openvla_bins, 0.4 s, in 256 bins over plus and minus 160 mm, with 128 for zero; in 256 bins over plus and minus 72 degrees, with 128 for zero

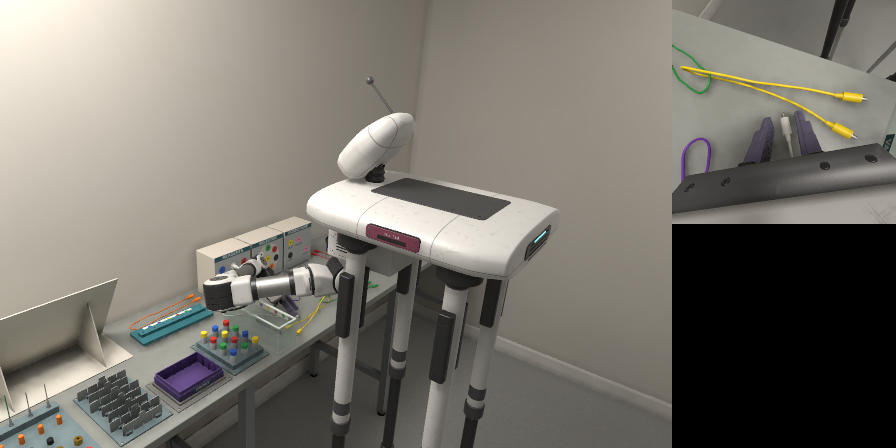R -154 319 1776, 59 76 28, 0 35 -94, 29. Base. Camera 966, 6 -93 -35

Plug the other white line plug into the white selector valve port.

127 141 133 128 128 127 1 128 128 128
